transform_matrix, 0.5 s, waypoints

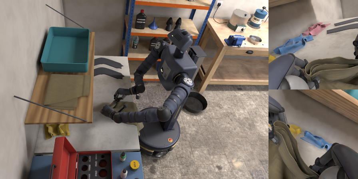R 510 41 868, 52 6 -85, 82 -33 47, 0, tips 16 35 125, 22 50 126, 3 47 126, -12 47 122, -27 49 109. L 594 141 874, -13 -42 -90, -62 74 -26, 0, tips 24 -55 118, 21 -71 125, 5 -40 122, -12 -55 122, -27 -87 110. Base. Camera 849 1088 2204, -28 -62 -73, -95 28 13
right matrix: 0.253 0.818 0.516 0.510 0.943 -0.327 0.057 0.041 0.215 0.473 -0.855 0.868; gripper: 0.000; thumb: 0.016 0.035 0.125; index: 0.022 0.050 0.126; middle: 0.003 0.047 0.126; ring: -0.012 0.047 0.122; little: -0.027 0.049 0.109
left matrix: -0.774 -0.620 -0.133 0.594 -0.521 0.741 -0.424 0.141 0.361 -0.259 -0.896 0.874; gripper: 0.000; thumb: 0.024 -0.055 0.118; index: 0.021 -0.071 0.125; middle: 0.005 -0.040 0.122; ring: -0.012 -0.055 0.122; little: -0.027 -0.087 0.110
base: 0.000 0.000 0.000

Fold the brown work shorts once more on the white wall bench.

right matrix: 0.253 0.819 0.515 0.511 0.943 -0.327 0.057 0.041 0.215 0.471 -0.855 0.868; thumb: 0.016 0.055 0.118; index: 0.020 0.038 0.121; middle: 0.004 0.042 0.123
left matrix: -0.773 -0.621 -0.133 0.595 -0.521 0.740 -0.425 0.141 0.362 -0.259 -0.895 0.873; thumb: 0.019 -0.070 0.109; index: 0.021 -0.059 0.121; middle: 0.005 -0.036 0.119; little: -0.028 -0.088 0.110
